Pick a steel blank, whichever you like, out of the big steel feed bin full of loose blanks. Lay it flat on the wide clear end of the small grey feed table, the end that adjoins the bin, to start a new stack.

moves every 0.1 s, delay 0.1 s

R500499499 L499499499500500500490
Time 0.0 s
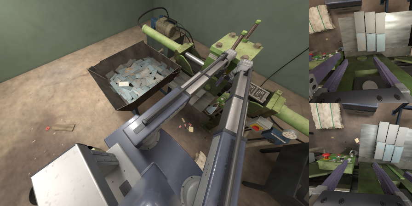C560 R637676380500600500433500574080e624613358 L623676405500600500433500574080e604613388

R496499493 L492499501499497498500
R490499483 L480498503498492496500
R482498471 L467498506497487493500
R476498461 L457497507496484492500
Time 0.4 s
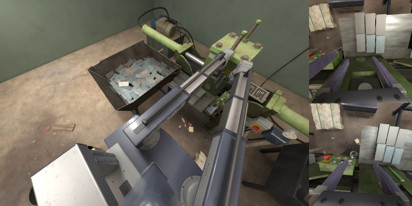C560 R634676375500600500433500574080e621613353 L617676406504600498427504568070e596613389

R473498455 L453496509495482491500
R473499453 L452496510495481491500
R473499453 L453495511495480491500
R473499453 L453494512494480491500
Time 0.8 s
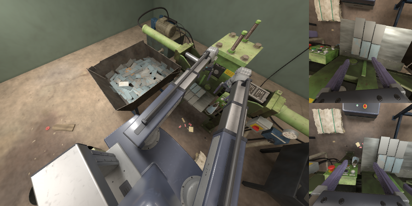C560 R623675356500600500433500574080e611613336 L597674410519598494413519545070e573613393

R473499453 L453494513494480491500
R473499453 L453493515494480492500
R473499453 L453493515495480492500
R473499453 L453493516495480492500
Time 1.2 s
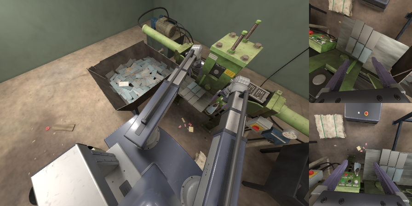C560 R614675341500600500433500574080e601613319 L582672415530595493408531523070e551613398

R473499453 L453493516495480492500
R473499454 L454492516494481493500
R473499454 L454492517494481493500
R473499453 L453492518494480493500
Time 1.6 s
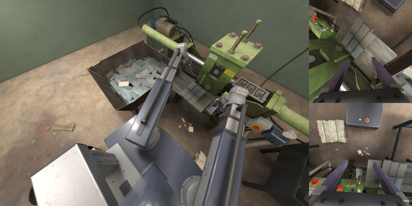C560 R604675324500600500433500574080e591613302 L564670421541591495409541497070e530613401

R476499458 L454491519495480493500
R481499466 L454491519494480493500
R488499480 L454491519494480493500
R495499490 L454491520494480493500
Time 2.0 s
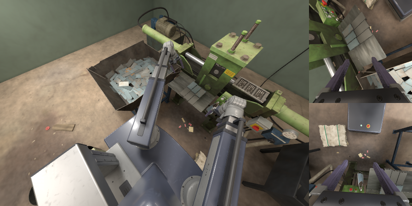C560 R596675310500600500433500574080e584613289 L545667430551586501419549467070e511613404

L454491520494480493500
L455491521494481493500
L454491521494480493500
L455491522494480493500
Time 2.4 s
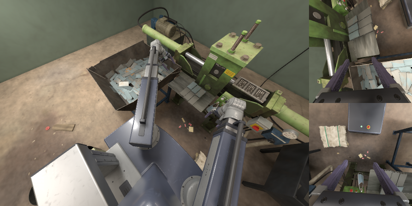C560 R596675310500600500433500574080e584613288 L530664437557582507433552447070e493613407

L454491522494480493500
L454491522494481493500
L454491522493481493500
L455491522493481492500
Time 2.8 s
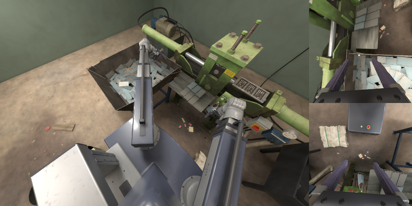C560 R596675310500600500433500574080e584613288 L510661446562576517457551426070e476613410

L454491523493480492500
L454490524494480492500
L454490524494480492500
L455491524494481492500
